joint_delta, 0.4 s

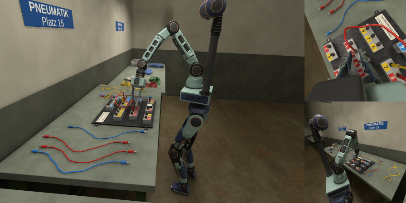R joints -15 32 29 115 28 21 -81, 364 412 983, -3 50 -87, 100 7 0, 28. Torso joints 416. Base. Camera -160 1370 1445, 35 -86 -38, -92 -39 4

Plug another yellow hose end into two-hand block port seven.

R516373479492458637555500 B500500500
